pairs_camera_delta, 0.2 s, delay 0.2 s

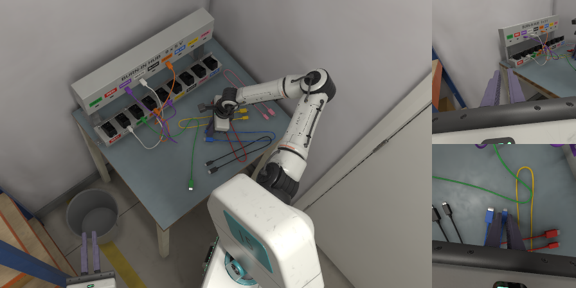R -24 -51 1617, -28 38 88, -2 -92 39, 12. L -375 275 1249, -20 -83 52, 97 -11 20, 16. Base. Camera 2254, 10 -39 -91

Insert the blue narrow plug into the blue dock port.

R: position x=+7 y=-28 z=-43 rotation rx=-0.2 ry=+0.5 rz=+1.7 grip=-12 | base forward=+0 left=+0 turn_left=+0.0
